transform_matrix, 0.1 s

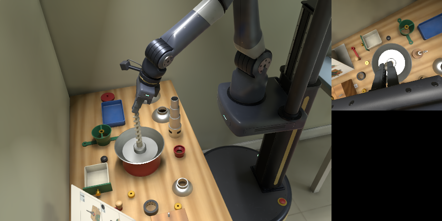R 535 171 288, 40 -4 -91, -9 -100 0, 6. Camera 533 939 942, -10 -74 -66, -99 15 -3
matrix: 0.910 -0.091 0.404 0.535 -0.082 -0.996 -0.038 0.171 0.406 0.002 -0.914 0.288; gripper: 0.006

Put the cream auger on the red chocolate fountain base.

matrix: 0.913 -0.091 0.397 0.535 -0.086 -0.996 -0.030 0.170 0.398 -0.007 -0.917 0.285; gripper: 0.019
